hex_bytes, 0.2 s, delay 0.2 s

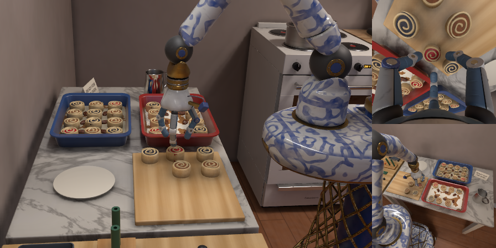R -2 544 1107, 1 100 0, -92 1 -38, 54, tips 0 -35 146, 30 18 146, -31 17 146. Base. Camera 631, 2 41 91, 100 -5 0

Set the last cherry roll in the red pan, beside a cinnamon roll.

8027FF8E97E97F781B905800800800800800800800800800800800800
